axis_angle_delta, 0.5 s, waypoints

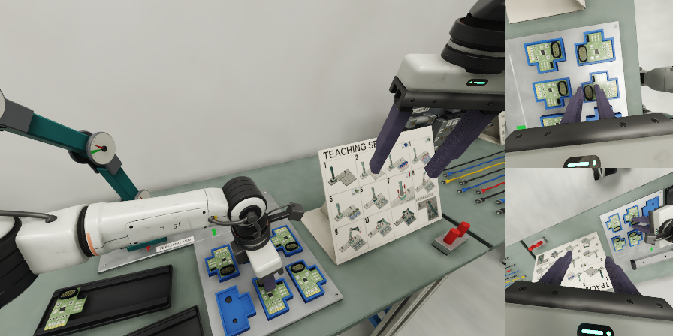R 382 -343 330, 19 -8 -98, 40 92 0, 78. L 414 -125 39, 2 -19 -98, -99 -12 0, 26. Base. Head -15 34. Camera 155 -23 526, 81 -21 -55, -26 -97 0

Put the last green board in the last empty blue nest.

right position: 0.0 0.0 0.0
left position: 0.0 0.0 3.0; rotation: -0.40 0.91 -0.07 0.2
